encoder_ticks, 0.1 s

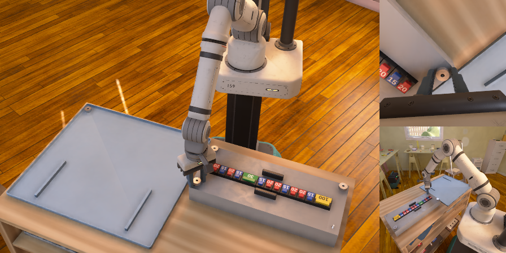R joints 10 47 96 0 38 -49, 625 -97 881, 0 1 -100, 63 -78 0, 34. Torso joints 556. Base. Camera 1563 72 2003, -72 -14 -68, -18 98 -2
2160,2577,3137,2053,2477,1490,34,556,0,0,2048

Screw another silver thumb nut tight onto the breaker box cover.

2158,2577,3138,2045,2476,1140,34,556,0,0,2048
